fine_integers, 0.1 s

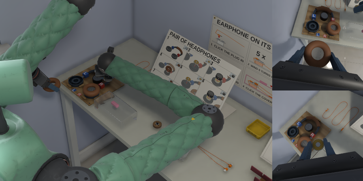R 758 211 131, 42 39 -82, 68 -73 0, 38. L 575 397 112, 55 -14 -82, -24 -97 0, 79. Camera -327 -737 1324, 60 44 -67, 59 -81 1
75826,21080,13126,-26045,-10260,-8269,3836,57504,39723,11189,29072,-3527,9120,7935

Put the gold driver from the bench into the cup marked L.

75165,26613,11946,-25810,-10561,-8306,2997,57503,39739,11174,29073,-3537,9129,7000
